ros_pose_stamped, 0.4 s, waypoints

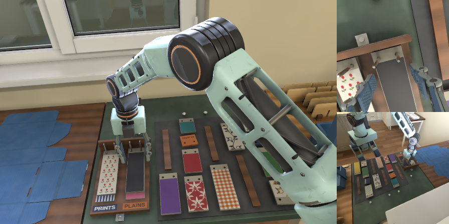R 603 185 42, 0 1 -100, -34 -94 -1, 68. Camera -15 299 703, 73 -28 -62, -40 -91 -5
pose: {position: {x: 0.6034, y: 0.1854, z: 0.0424}, orientation: {x: -0.985, y: 0.171, z: 0.000, w: 0.004}}
gripper: {position: 0.0680}

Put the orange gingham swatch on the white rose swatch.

pose: {position: {x: 0.5990, y: 0.1801, z: 0.0654}, orientation: {x: -0.985, y: 0.171, z: 0.001, w: 0.004}}
